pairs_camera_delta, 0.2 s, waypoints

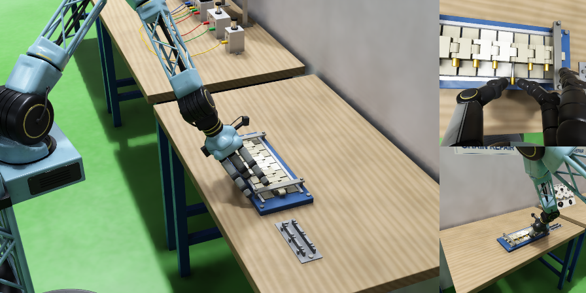R 71 74 1869, 49 69 54, 33 43 -84, 17, tips 0 -21 175, 30 99 175, 0 19 177, -30 98 176. Base. Camera 1138, -2 -84 -55

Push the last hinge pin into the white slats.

position x=-4 y=+0 z=-2 rotation rx=+0.4 ry=+0.2 rz=+0.5 grip=+1 thumb thumb_x=+0 thumb_y=-1 thumb_z=+0 index index_x=+0 index_y=+0 index_z=+0 middle middle_x=+0 middle_y=-1 middle_z=+0 ring ring_x=+0 ring_y=+0 ring_z=+0 | base forward=+0 left=+0 turn_left=+0.0
